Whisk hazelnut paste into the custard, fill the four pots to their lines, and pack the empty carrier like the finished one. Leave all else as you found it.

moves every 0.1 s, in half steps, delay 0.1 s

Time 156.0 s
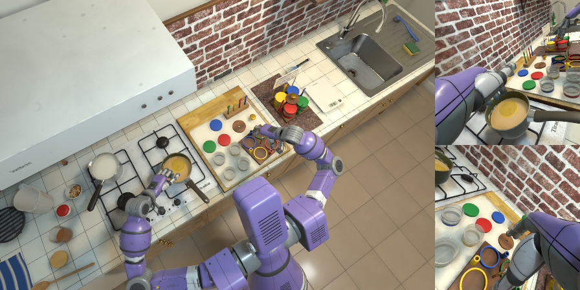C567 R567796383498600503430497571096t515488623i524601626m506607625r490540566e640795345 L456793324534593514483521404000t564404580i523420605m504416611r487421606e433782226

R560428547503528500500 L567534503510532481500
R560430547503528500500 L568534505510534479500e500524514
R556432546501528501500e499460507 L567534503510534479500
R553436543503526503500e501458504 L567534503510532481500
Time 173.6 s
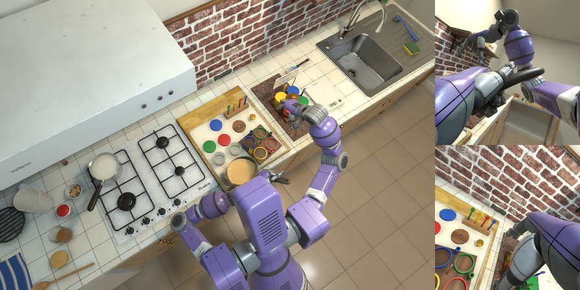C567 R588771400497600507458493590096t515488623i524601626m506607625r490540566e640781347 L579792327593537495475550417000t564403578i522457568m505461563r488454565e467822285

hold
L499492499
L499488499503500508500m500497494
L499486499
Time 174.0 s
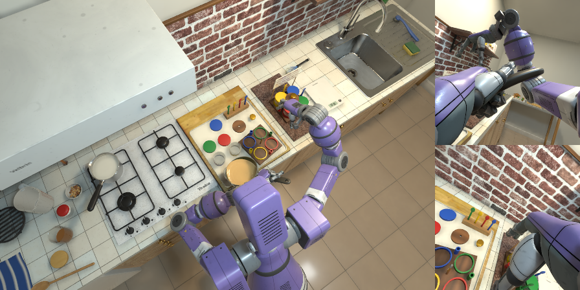C567 R588771400497600507458493590096t515488623i524601626m506607625r490540566e640781347 L579791327593537495475550417000t564403578i522457568m505461563r488455564e467822285

L499492499503500508500
hold
Lm500497494
hold
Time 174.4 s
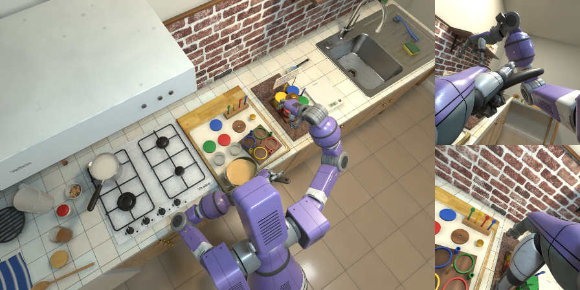C567 R588771400497600507458493590096t515488623i524601626m506607625r490540566e640781347 L579791327593536494476550416000t564403578i522457567m505461563r488455564e467822285

hold
L500492500
L497490500503500508500
hold
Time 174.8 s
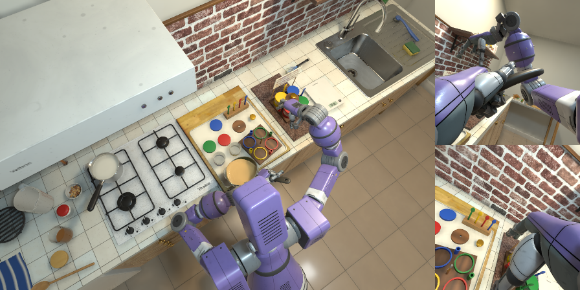C567 R588771400497600507458493590096t515488623i524601626m506607625r490540566e640781347 L579790327593535494476550416000t564403578i522457567m505461563r488455564e467822285

hold
hold
hold
L500494500
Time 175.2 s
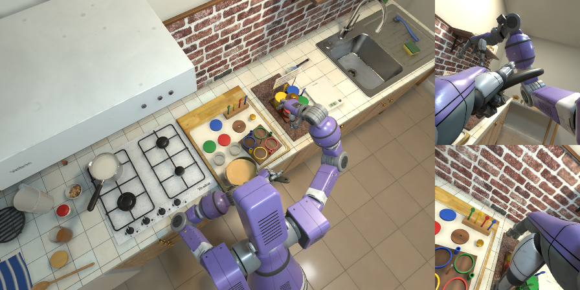C567 R588771400497600507458493590096t515488623i524601626m506607625r490540566e640781347 L579790327594534494477549416000t564403579i522457567m505461562r488455564e467822285

hold
L499494499
L499494499503502511500
hold
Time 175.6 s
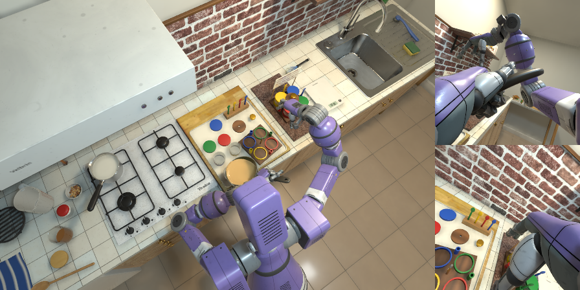C567 R588771400497600507458493590096t515488623i524601626m506607625r490540566e640781347 L579789327594534494477549416000t564403579i522457567m505461562r488455564e467822285

L500496500504500510500
hold
hold
hold
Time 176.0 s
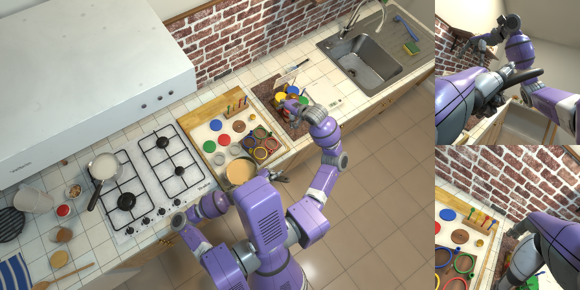C567 R588771400497600507458493590096t515488623i524601626m506607625r490540566e640781347 L579789327594534494477549416000t565403579i522457567m505461562r488455564e467822285

L499494499503500511500
L497494500502500510500
hold
L499496499
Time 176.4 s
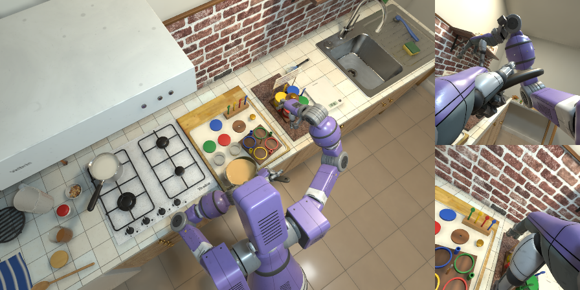C567 R588771400497600507458493590096t515488623i524601626m506607625r490540566e640781347 L579789328594533493477549416000t565403579i522457567m505461562r488455564e467822285

hold
hold
hold
L500494500504500510500
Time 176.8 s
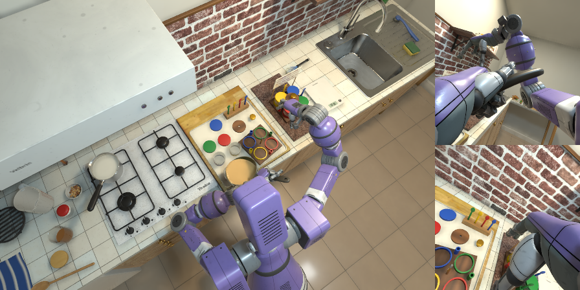C567 R588771400497600507458493590096t515488623i524601626m506607625r490540566e640781347 L579789327594533493477549416000t565403579i522457567m505461562r488455564e467822285

L499494501
hold
L499496499
hold
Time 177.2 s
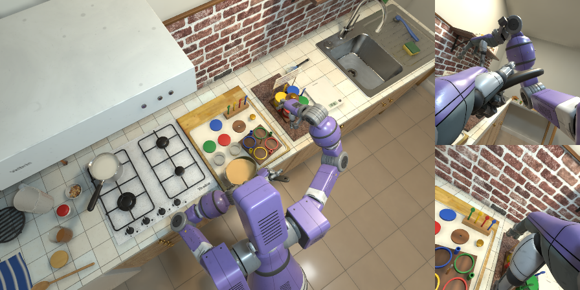C567 R588771400497600507458493590096t515488623i524601626m506607625r490540566e640781347 L578788328594533494477549416000t565403579i522457567m505461562r488455564e467822285

hold
hold
L499494499
L497494500503500508500
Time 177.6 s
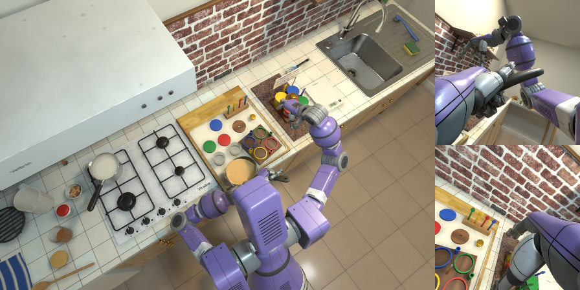C567 R588771400497600507458493590096t515488623i524601626m506607625r490540566e640781347 L578788328594533494477549416000t565403579i522457567m505461562r488455564e467822285

hold
L500496500
hold
Lr500499496
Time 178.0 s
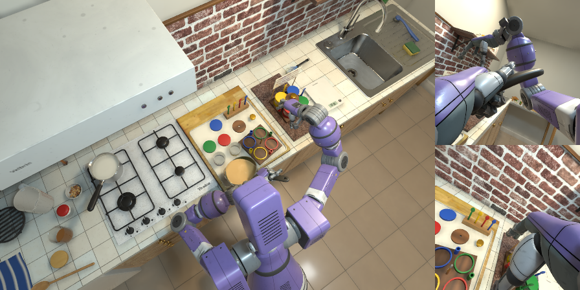C567 R588771400497600507458493590096t515488623i524601626m506607625r490540566e640781347 L578788328595531493478549415000t565403579i522457567m505461562r488455563e467822285

hold
hold
L499494499
hold
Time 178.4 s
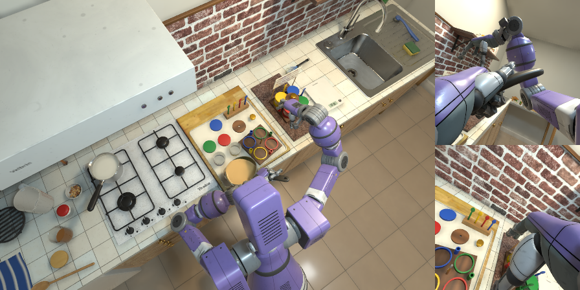C567 R588771400497600507458493590096t515488623i524601626m506607625r490540566e640781347 L578788328595531493478549415000t565403579i522457567m505462562r488455563e467822285

L499494499r500498495
Li500500496
hold
Lm500497494
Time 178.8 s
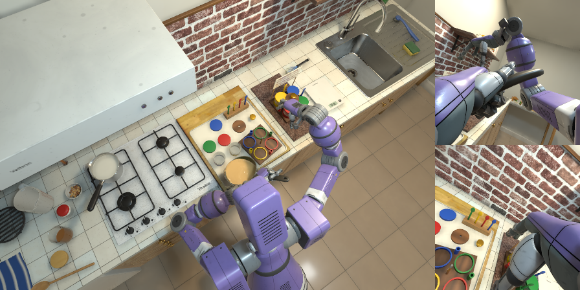C567 R588771400497600507458493590096t515488623i524601626m506607625r490540566e640781347 L578787328595531493478549415000t565404579i522458567m505462562r488455563e467822285

Li500500496
hold
L499496499503500508500
L497494500
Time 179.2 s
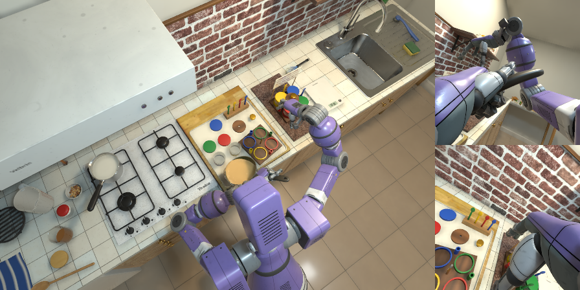C567 R588771400497600507458493590096t515488623i524601626m506607625r490540566e640781347 L578787328595531493478549415000t565404579i522458567m505462562r488455563e467822285

Li500500495r500499496
hold
hold
hold
